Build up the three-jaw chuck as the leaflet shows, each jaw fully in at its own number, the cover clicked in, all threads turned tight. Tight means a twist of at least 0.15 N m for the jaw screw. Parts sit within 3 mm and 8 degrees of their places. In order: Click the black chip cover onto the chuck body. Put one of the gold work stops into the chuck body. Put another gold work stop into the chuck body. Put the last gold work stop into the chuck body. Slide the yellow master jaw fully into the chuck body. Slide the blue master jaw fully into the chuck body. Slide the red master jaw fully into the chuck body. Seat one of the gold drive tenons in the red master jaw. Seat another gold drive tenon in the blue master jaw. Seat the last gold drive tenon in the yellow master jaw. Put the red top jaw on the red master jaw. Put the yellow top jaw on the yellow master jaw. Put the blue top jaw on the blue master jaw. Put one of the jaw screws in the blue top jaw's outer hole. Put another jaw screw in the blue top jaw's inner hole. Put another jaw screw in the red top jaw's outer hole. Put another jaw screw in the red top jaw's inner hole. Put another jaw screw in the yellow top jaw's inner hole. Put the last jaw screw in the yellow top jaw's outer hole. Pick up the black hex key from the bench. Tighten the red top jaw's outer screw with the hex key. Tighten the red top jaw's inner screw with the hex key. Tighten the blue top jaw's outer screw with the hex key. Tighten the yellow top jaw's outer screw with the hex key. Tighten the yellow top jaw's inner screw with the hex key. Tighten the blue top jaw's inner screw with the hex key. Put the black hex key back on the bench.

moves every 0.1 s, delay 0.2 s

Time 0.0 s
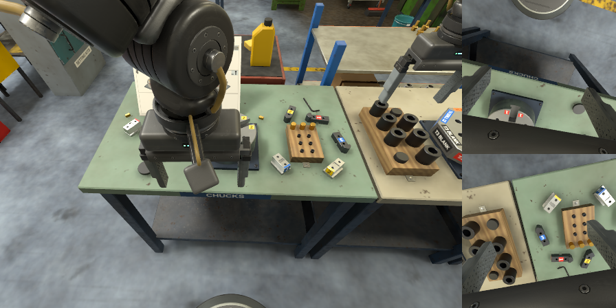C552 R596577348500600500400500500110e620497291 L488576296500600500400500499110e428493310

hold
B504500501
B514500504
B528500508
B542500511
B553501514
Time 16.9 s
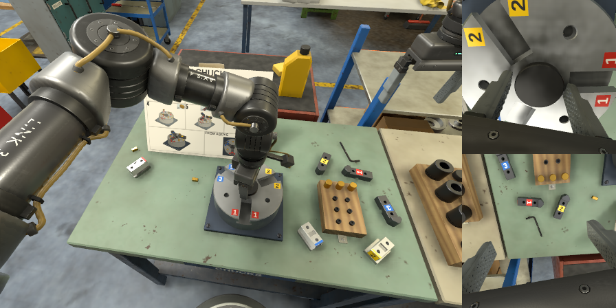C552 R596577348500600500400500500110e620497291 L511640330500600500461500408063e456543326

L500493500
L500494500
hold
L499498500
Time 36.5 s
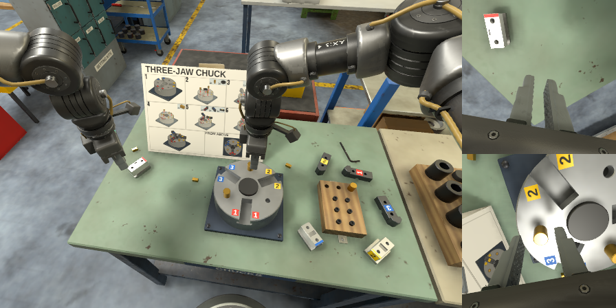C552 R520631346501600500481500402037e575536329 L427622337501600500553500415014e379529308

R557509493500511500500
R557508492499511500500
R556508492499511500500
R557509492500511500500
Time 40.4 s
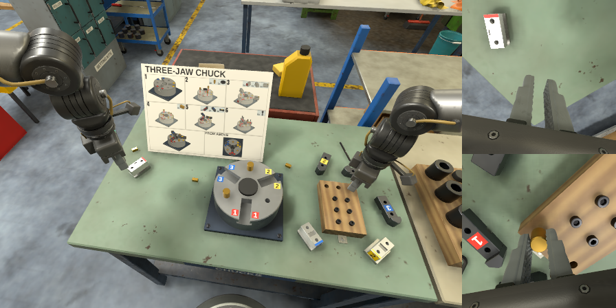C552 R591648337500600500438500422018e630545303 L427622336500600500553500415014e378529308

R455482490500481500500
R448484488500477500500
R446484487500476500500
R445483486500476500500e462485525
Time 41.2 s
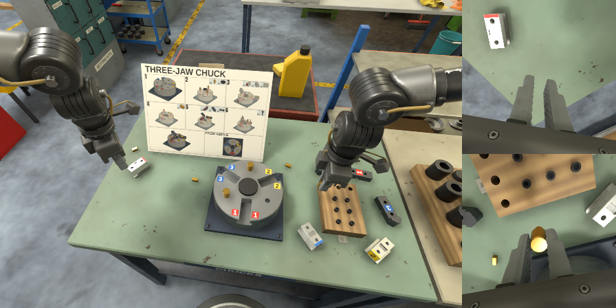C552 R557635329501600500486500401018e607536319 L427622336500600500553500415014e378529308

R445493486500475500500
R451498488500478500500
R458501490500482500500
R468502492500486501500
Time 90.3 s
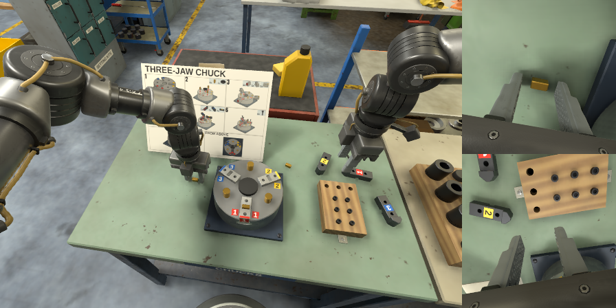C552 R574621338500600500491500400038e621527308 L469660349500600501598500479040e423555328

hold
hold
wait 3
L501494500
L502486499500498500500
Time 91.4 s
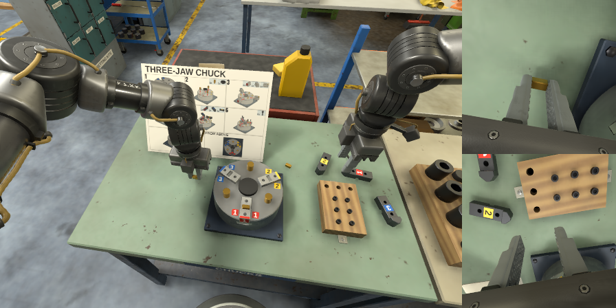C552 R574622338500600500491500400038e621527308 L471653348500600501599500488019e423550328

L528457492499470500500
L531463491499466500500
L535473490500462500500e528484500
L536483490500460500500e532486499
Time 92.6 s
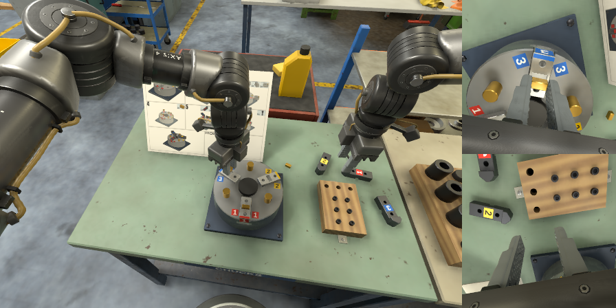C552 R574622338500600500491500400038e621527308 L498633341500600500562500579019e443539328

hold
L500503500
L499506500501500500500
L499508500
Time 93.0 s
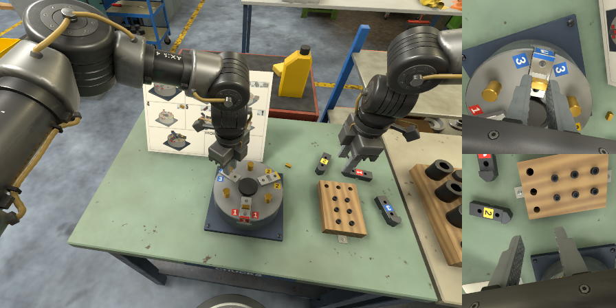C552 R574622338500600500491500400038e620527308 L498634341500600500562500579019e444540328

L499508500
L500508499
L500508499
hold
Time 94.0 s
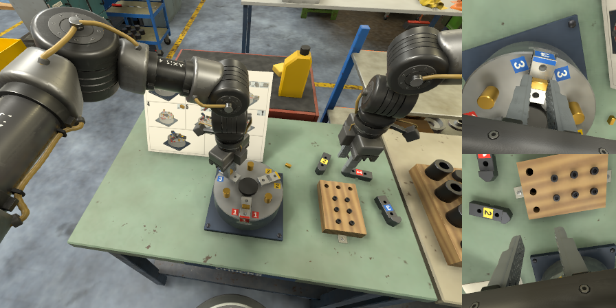C552 R574622338500600500491500400038e621527308 L498637341500600501562499579019e444542329

L500501500500500500509
hold
hold
hold
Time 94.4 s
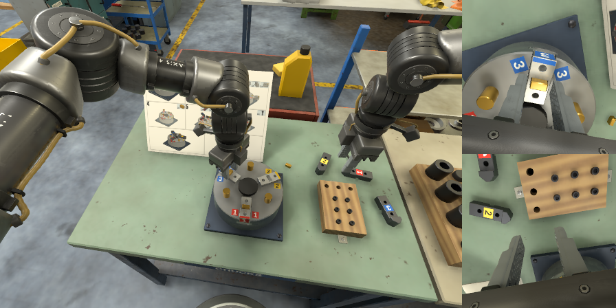C552 R574622338500600500491500400038e621526308 L498637341500600501561499579028e444542328

L499497499
L499495500
L500494500
L500495500
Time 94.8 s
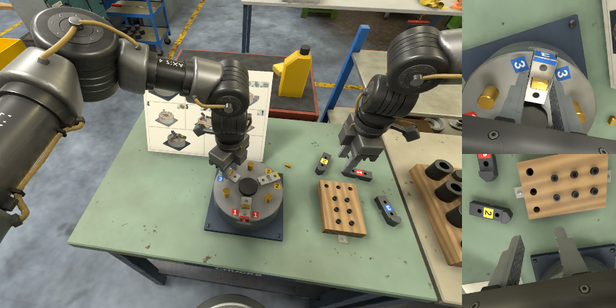C552 R574622338500600500491500400038e621527308 L498637341500600501562499579028e444542328

hold
hold
hold
L500500500499500500472
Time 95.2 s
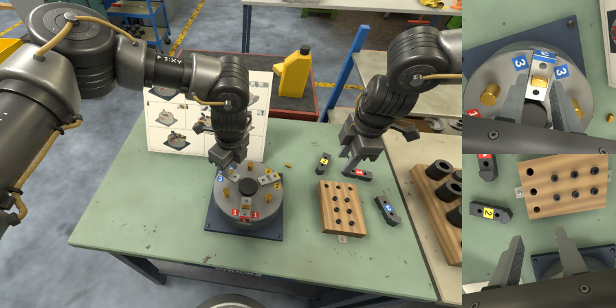C552 R574622338500600500491500400038e621527308 L498635341500600501562499579028e443541328

hold
hold
hold
hold
hold
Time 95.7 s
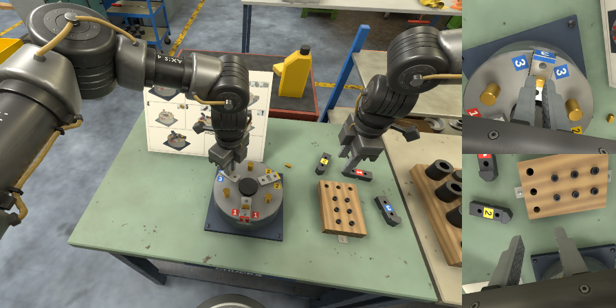C552 R574622338500600500491500400038e621527308 L498635341500600500561500579000e444541328

L500502500
L500505500
L500509500
L500510500
L500514500
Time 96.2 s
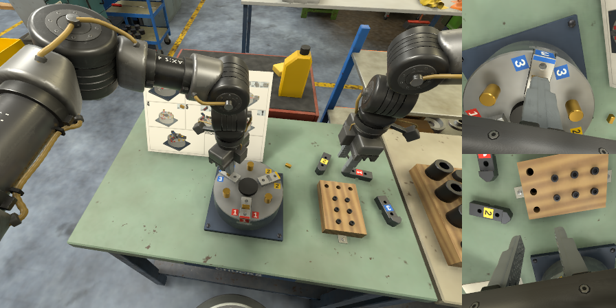C552 R574622338500600500491500400038e621527308 L498636341500600500562500579000e444541328

L499517500
L499518500
hold
hold
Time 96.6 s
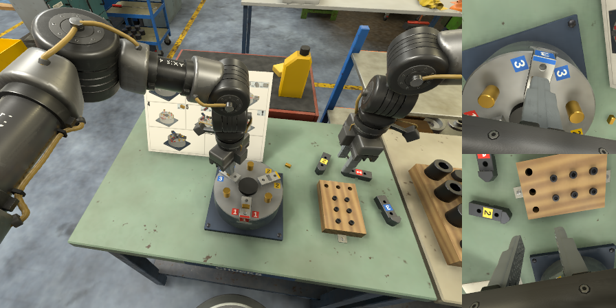C552 R574622338500600501491501400038e621527309 L498637342500600501562499579000e444542329

hold
R496506507499495500503 L499511500
R491511512499489500500 L498504500
R485518518499482500500 L491496499
R480522522500476500500 L481488498500500500500
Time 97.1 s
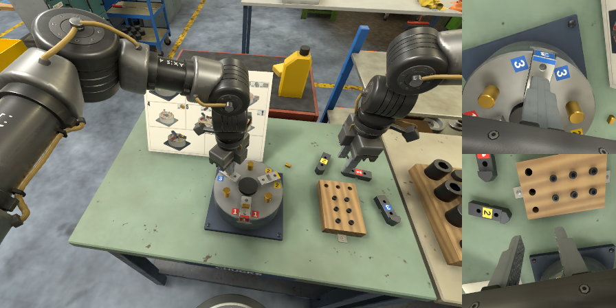C552 R573623339500600500495500400040e619528311 L498636342500600501562500579000e444542329

R473528526501469500500 L464483497e465482500
R468533529501464500500 L450483495
R466537531501462500500 L441487495
R467538533500462500500 L440489496
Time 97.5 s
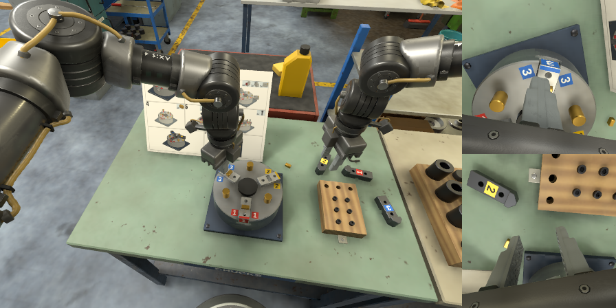C552 R565632347500600500529500404041e606534318 L488632340500600501562500579000e431537328

R471534531500465500500 L439489496
R476528526501471500500 L440488495e443487485
R482521518501478500500e474519509 L439488494e443487481
R487515512501484500500e482515506 L441488494
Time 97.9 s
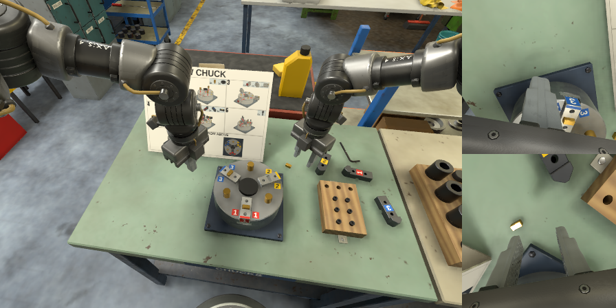C552 R553646359500600499570499429041e590542326 L466628338500600501561499579000e409533324

R493508506501491500500e492509503 L447489494
R497503503 L456491496
L467494497
L476495499
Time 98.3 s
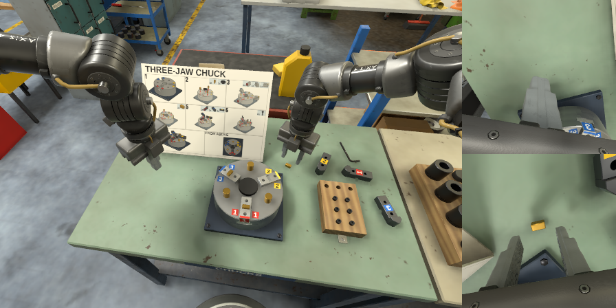C552 R549651364500600500583500444041e585547328 L444624336500600501562499579000e390530316

L487497499
hold
hold
hold
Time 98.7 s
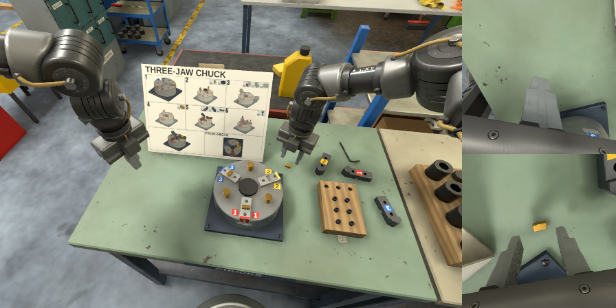C552 R549651364500600500583500444041e585547328 L436622335500600501562500579000e384529312

R500506500
R500512499
R500516499
R501516499
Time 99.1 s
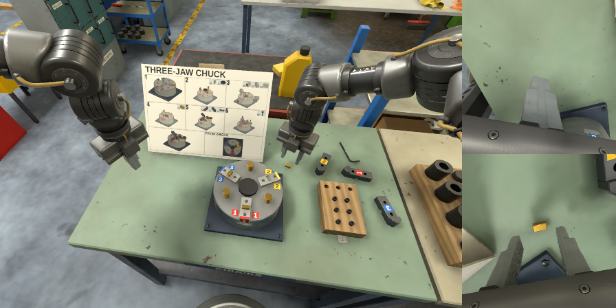C552 R549652364500600500583500444041e585547328 L436622335500600500562500579000e385529312

R501516500
R500515499
R500509499
hold
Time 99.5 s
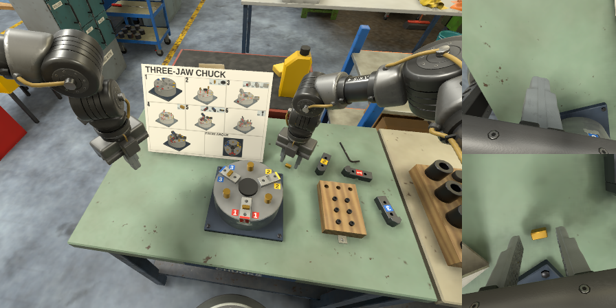C552 R549659364500600500583500444041e584553328 L436622335500600500561500579000e385529312

R500500500
R499500500500499501460
hold
R500500500500500500500
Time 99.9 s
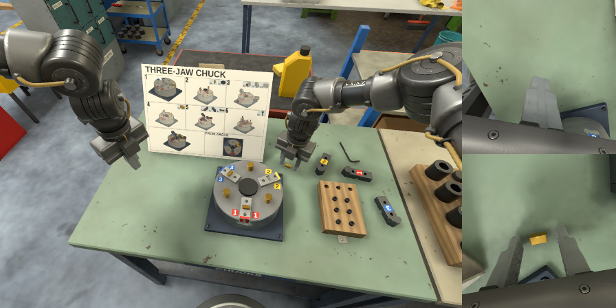C552 R549660364500600500583500444041e584554328 L436622335500600500562500579000e385529313

hold
hold
hold
hold
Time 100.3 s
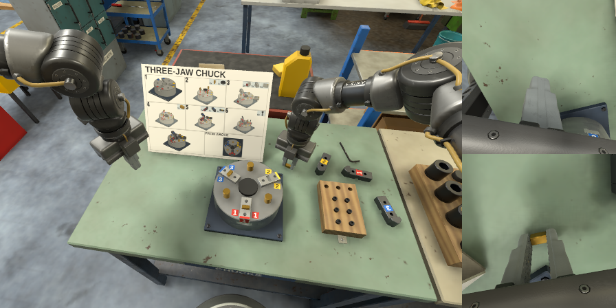C552 R549660364500600500583500444019e584554328 L436622335500600500562500579000e385529313

hold
R500494499
R498487498500501500500
R494480493500505500500
R490476487499508500500
R484471480499512500500
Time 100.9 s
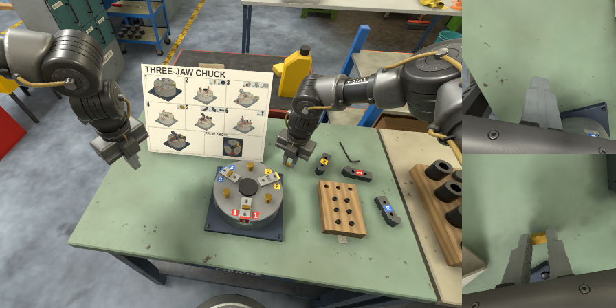C552 R548656363500600500582500442019e585551328 L436622335500600500562500579000e385529312

R481466476500515500500
R479464473500516500500
R478462473500517500500e500475498
R476465471499518500500
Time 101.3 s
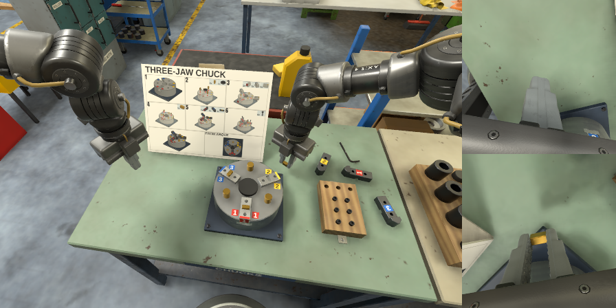C552 R541644354500600501570501428019e587544327 L436622335500600500562500579000e385529312

R475470470499519500500
R476482471499518500500
R479494474499516500500
R483503479499513500500
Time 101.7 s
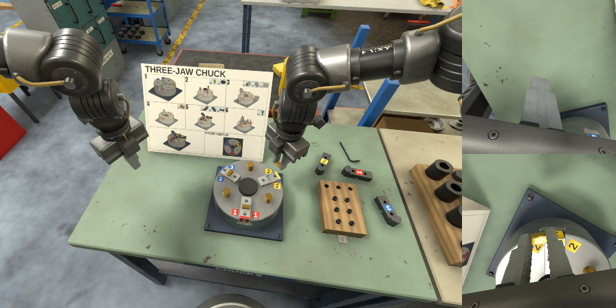C552 R532632343500600500550501414019e585537327 L436622335500600500562500579000e385529313

R487505485500510500500
R493504492
hold
hold
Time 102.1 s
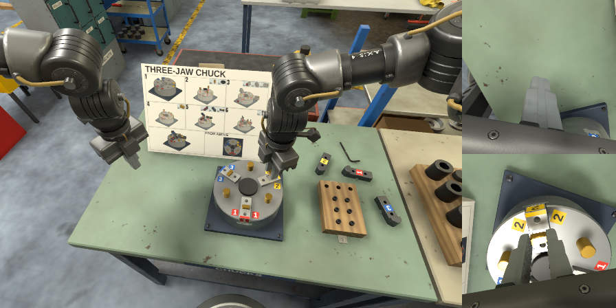C552 R526633337500600500538500407019e581539328 L436622335500600500562500579000e385529312

hold
R500503500
R500507501500501500500
R500509501
R500508501
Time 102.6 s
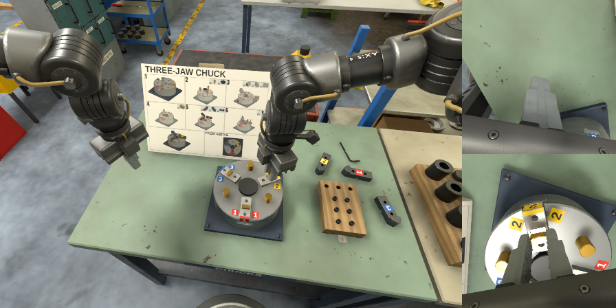C552 R526635337500600500537500407019e581540328 L436622335500600500562500579000e385529312

R500508500
R500508499
hold
hold
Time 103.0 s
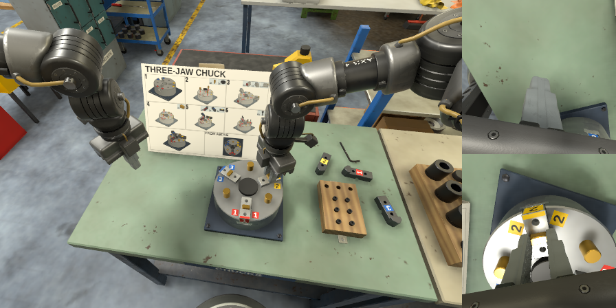C552 R526637337500600500537500407019e580542328 L436622335500600501562500579000e385529313

hold
R500503500
R500501500500500500510
R500501500500500500509
hold
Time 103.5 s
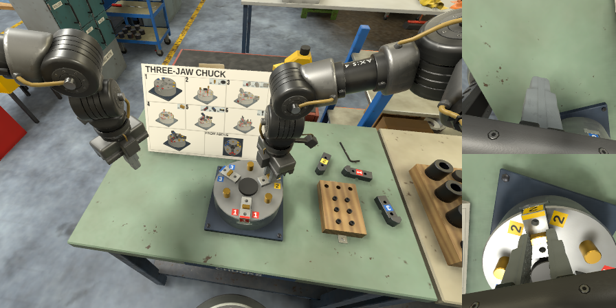C552 R526637337500600500537500407019e580542329 L436622335500600501561500579000e385529313

hold
R500499499
R500497499
R500495500
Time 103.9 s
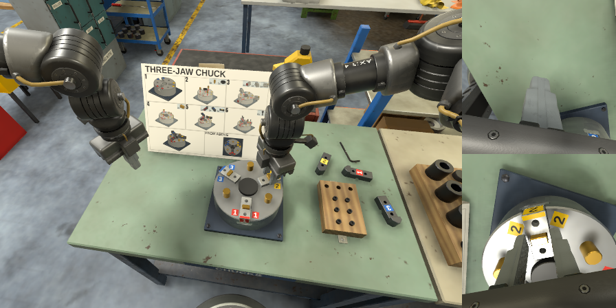C552 R526637337500600500537500407028e580542328 L436622335500600500562500579000e385529312

R500495500
R501495500
hold
hold
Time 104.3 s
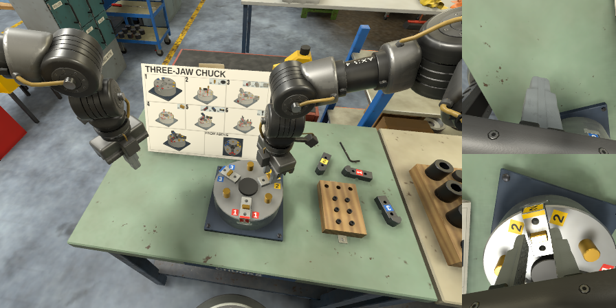C552 R526636337500600501537501407028e581541328 L436622335500600501562500579000e385529312

hold
R500500500500500500472
hold
hold
hold
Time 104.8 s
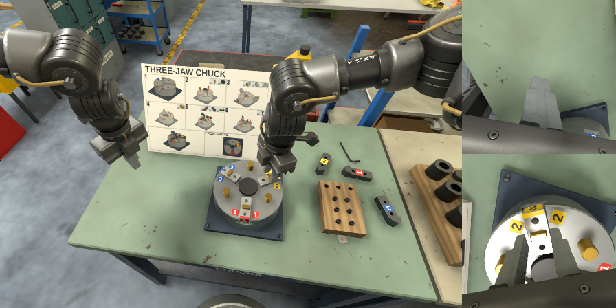C552 R527635337500600500537500407028e581540328 L436622335500600500562500579000e385529312

hold
hold
R500502499
R500505499
R500508500
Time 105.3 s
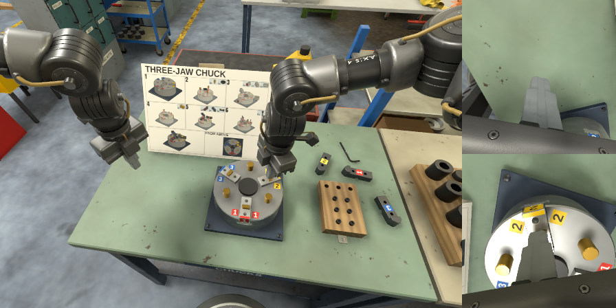C552 R527635337500600500537501407000e581540328 L436622335500600500562500579000e385529312

R500510500e498504501
R500514500
R500516500
R500517500499500500500
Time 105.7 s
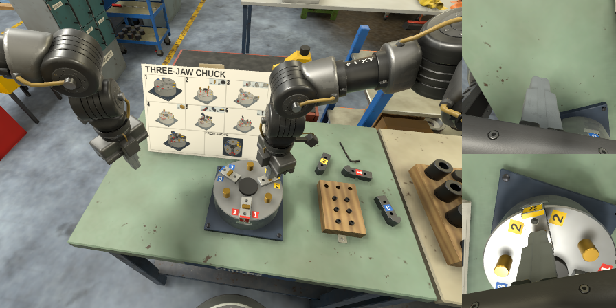C552 R526637337500600501537501407000e580541329 L436622336500600501561500579000e385529313

R500518500
L500501503499500500500
hold
hold
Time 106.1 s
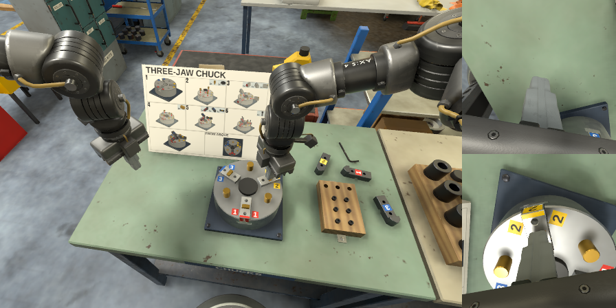C552 R526637338500600501537501407000e580541330 L436622336500600501561499579000e385530314

R500511500
R501505501499499500540
R507498502499494500540
R515493505500486500540
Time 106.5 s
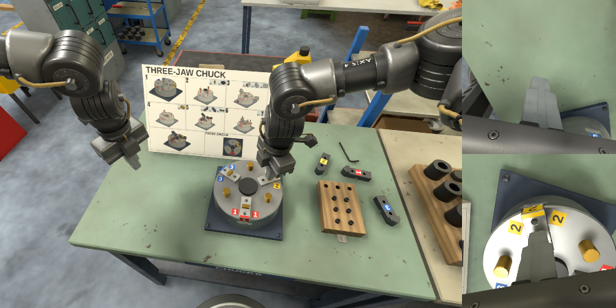C552 R527637338500600501537501407000e580541329 L436622336500600500561500579000e385530314

R529493509500474500540
R539497511500464500530
R547502513500458500500e535491489
R548505513500456501500e536492487
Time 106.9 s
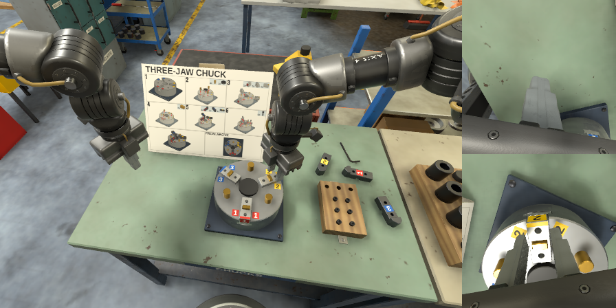C552 R534635339500600500557500418042e588538326 L436622335500600500561500579000e385529312

R549506513500455500500e533494487
R548508512500455500500e531497487
R548509511500455500500e529498487
R548511510500455500500e531505486
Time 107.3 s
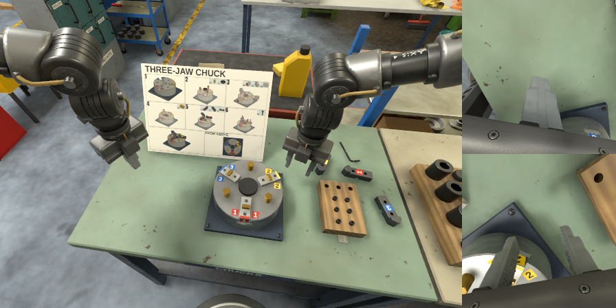C552 R552637344500600500593500463050e601535321 L436622335500600500561500579000e385529312

R548512509500456500500e532511485
R549513509500455500500e532516484
R549513509500455500500e527513485
R549512509501455500500e526514484
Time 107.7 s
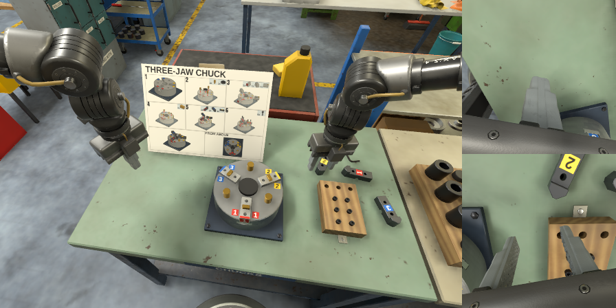C552 R571641348500600500598500521050e613539316 L436622335500600500561500579000e385529313

R548512509501456500500e523511485
R547512509501457500500e520514486
R543511508500460500500e515511489
R535510506500467500500e512511491
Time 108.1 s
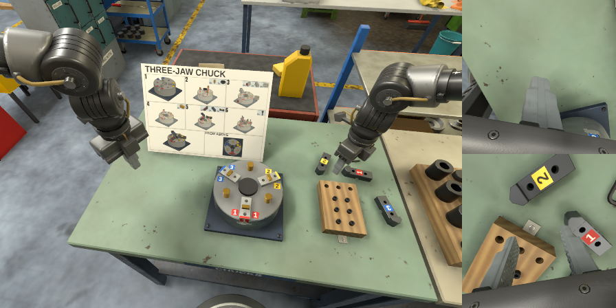C552 R590646352500600500569500572050e622544310 L436622335500600500561500579000e385529312

R526507505500475500500e508508494
R519505503500482500500e506505496
R510502502500490500500e504503498
Re502502499
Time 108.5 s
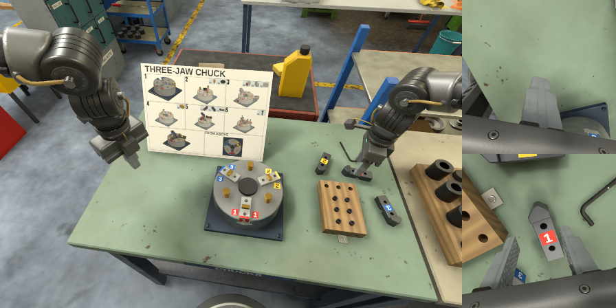C552 R603649354499600500534501594050e626547307 L435622335500600500561500579000e384529312

R500500500500499499500
hold
hold
R500504500
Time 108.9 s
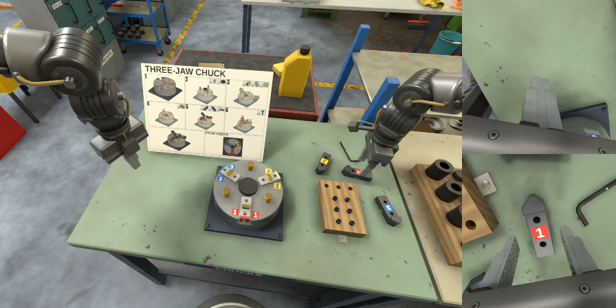C552 R604649354500600500528500596050e626547307 L436621335500600500561500579000e385529312

R501508500
R501513499501500500500
R501515500
R500517500
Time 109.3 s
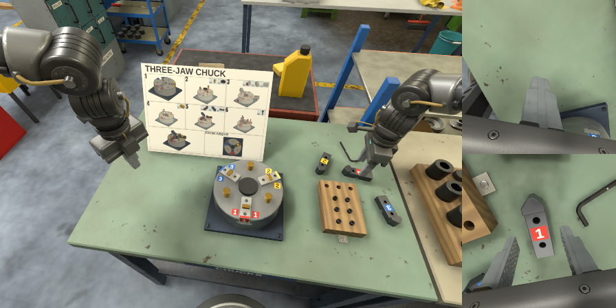C552 R605651354500600500528500596050e626549308 L436621335500600500561500579000e385529312

R500516500
R500513500
R500510500
hold
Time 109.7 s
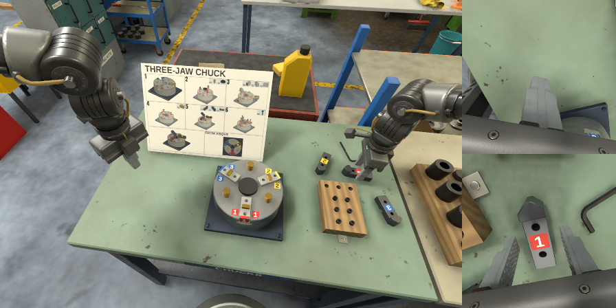C552 R605657354500600500528500596050e625552308 L436621335500600500561500579000e385529312

R500502500
hold
R500500499500501500460
R500500500500501500460
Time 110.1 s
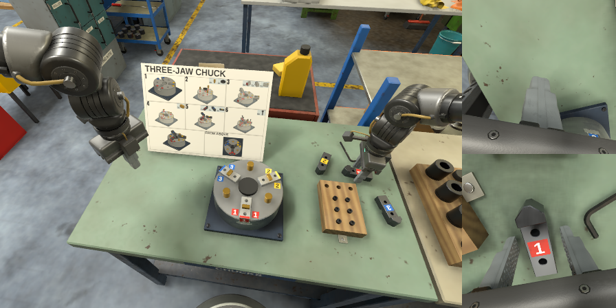C552 R605659354500600501528499596050e624553308 L436621335500600500561500579000e385529312

R500500500500500500460
R500500500500500500469
hold
hold
